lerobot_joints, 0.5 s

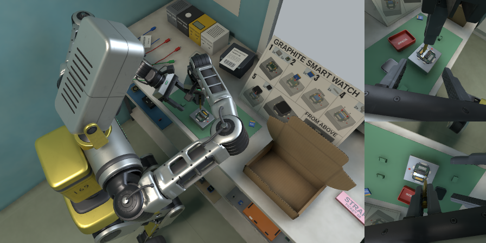R joints 107 4 -104 83 -72 80 33, 427 46 126, 0 0 -100, -67 74 0, 8. L joints 94 67 -111 138 -132 31 -142, 385 96 104, 47 -63 -62, -80 -59 0, 70. Torso joints 302. Base. Camera 90 -458 1017, 22 45 -86, 85 -52 -5
{"right_j1.pos": 106.7, "right_j2.pos": 4.4, "right_j3.pos": -103.6, "right_j4.pos": 83.4, "right_j5.pos": -71.8, "right_j6.pos": 80.2, "right_j7.pos": 33.4, "right_grip.pos": 8, "left_j1.pos": 94.3, "left_j2.pos": 66.8, "left_j3.pos": -110.9, "left_j4.pos": 138.3, "left_j5.pos": -132.1, "left_j6.pos": 30.7, "left_j7.pos": -141.5, "left_grip.pos": 63, "t1.pos": 302.4, "forward.pos": 0.0, "left.pos": 0.0, "turn_left.pos": 0.0}

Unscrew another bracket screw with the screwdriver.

{"right_j1.pos": 102.3, "right_j2.pos": 5.2, "right_j3.pos": -98.6, "right_j4.pos": 82.7, "right_j5.pos": -76.8, "right_j6.pos": 84.2, "right_j7.pos": -28.2, "right_grip.pos": 0, "left_j1.pos": 94.3, "left_j2.pos": 66.8, "left_j3.pos": -110.9, "left_j4.pos": 138.3, "left_j5.pos": -132.0, "left_j6.pos": 30.7, "left_j7.pos": -141.6, "left_grip.pos": 63, "t1.pos": 302.3, "forward.pos": -0.2, "left.pos": 0.0, "turn_left.pos": 0.0}
